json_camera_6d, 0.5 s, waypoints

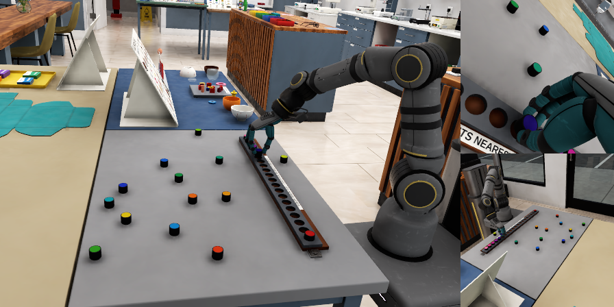R 81 -11 1154, -7 91 40, -100 -7 -2, 14, tips 13 25 104, 21 52 106, 5 51 105. Base. Camera 1280, 7 -92 -40
{"arm": {"position": [0.081, -0.011, 1.154], "rotation": [-0.009, 0.400, -0.916, -0.998, -0.068, -0.019], "gripper": 0.014, "thumb": [0.013, 0.025, 0.104], "index": [0.021, 0.052, 0.106], "middle": [0.005, 0.051, 0.105]}, "base": [0.000, 0.000, 0.000]}

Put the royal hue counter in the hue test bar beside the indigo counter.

{"arm": {"position": [0.080, -0.001, 1.159], "rotation": [-0.009, 0.401, -0.916, -0.997, -0.068, -0.020], "gripper": 0.018, "thumb": [0.013, 0.023, 0.105], "index": [0.021, 0.055, 0.106], "middle": [0.005, 0.054, 0.105]}, "base": [0.000, 0.000, 0.000]}
